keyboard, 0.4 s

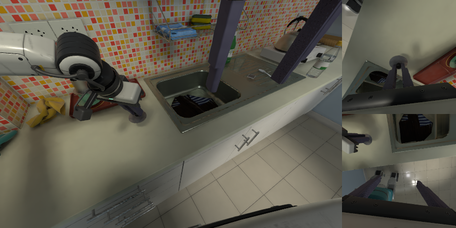R 140 116 202, 0 100 0, 98 0 20, 128. L -128 320 324, 12 91 41, -97 1 26, 17. Base. Head -12 46. Camera 431, 0 72 70, 100 0 0

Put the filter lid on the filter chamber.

L> a63 r24 w38 q8 x3
